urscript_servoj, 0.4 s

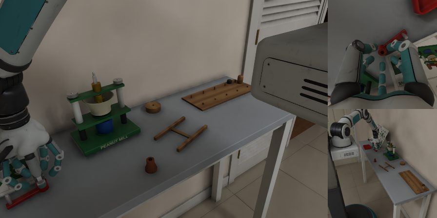R joints -49 71 63 0 45 44, 497 504 897, 0 0 -100, 100 9 0, 45, tips 0 -30 147, 29 -10 147, 18 24 146, -18 25 146, -29 -9 146. Torso joints 863. Base. Camera -6 458 1288, 74 -46 -49, -55 -83 -4
servoj([-0.8553, 1.2475, 1.0988, -0.0009, 0.7911, 0.7659])
rq_move(183)
set_thumb([0.000, -0.030, 0.147])
set_index([0.029, -0.010, 0.147])
set_middle([0.018, 0.024, 0.146])
set_ring([-0.018, 0.025, 0.146])
set_little([-0.029, -0.009, 0.146])
set_torso([0.863])
set_base([0.000, 0.000, 0.0000])

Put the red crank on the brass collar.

servoj([-0.8537, 1.2671, 1.0858, 0.0000, 0.7839, 0.7642])
rq_move(194)
set_thumb([0.000, -0.024, 0.147])
set_index([0.025, -0.008, 0.147])
set_middle([0.015, 0.021, 0.146])
set_ring([-0.016, 0.021, 0.146])
set_little([-0.024, -0.008, 0.146])
set_base([0.000, 0.000, 0.0003])
